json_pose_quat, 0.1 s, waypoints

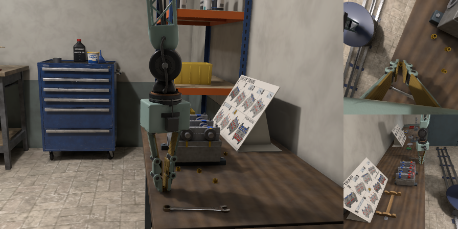R -47 -634 26, 0 0 -100, 28 -96 0, 12. Base. Camera -879 -543 427, 96 -13 -23, -12 -99 3
{"arm": {"position": [-0.047, -0.634, 0.026], "rotation": [0.002, 0.990, 0.139, 0.001], "gripper": 0.012}, "base": [0.000, 0.000, 0.000]}

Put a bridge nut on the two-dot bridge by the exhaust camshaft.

{"arm": {"position": [-0.046, -0.635, 0.033], "rotation": [0.000, 0.990, 0.144, 0.001], "gripper": 0.000}, "base": [0.001, 0.000, 0.000]}
